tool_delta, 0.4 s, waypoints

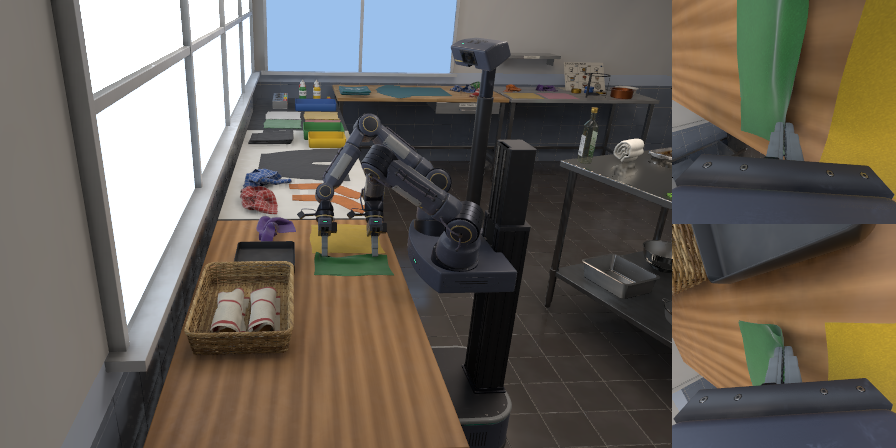R -22 881 1808, 2 82 -57, -3 57 82, 2. L 160 882 1814, 3 82 -57, -3 57 82, 2. Base. Camera 905, 1 39 92, 100 -2 0

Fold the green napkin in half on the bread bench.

R500499499500500500512 L500499498500500500512 B500500500
